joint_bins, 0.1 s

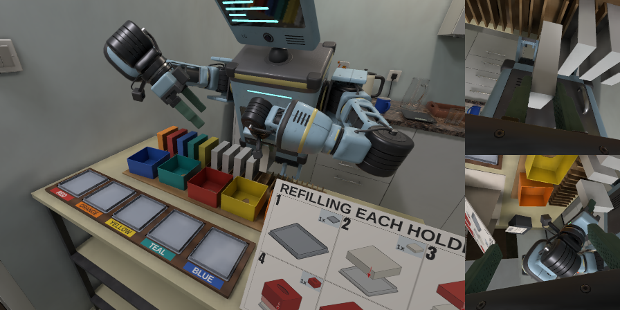R joints 126 28 -80 74 -43 91 112, 506 -64 1153, -36 59 -72, -85 -53 -1, 110. L joints 108 24 -82 114 128 -95 94, 272 53 994, -66 -1 -75, 1 -100 1, 28. Torso joints 418. Base. Camera 948 252 1339, -78 -38 -49, -47 88 5

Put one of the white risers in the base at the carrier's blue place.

127 128 128 128 128 127 129 255 132 131 136 125 134 126 127 53 128 128 128 128
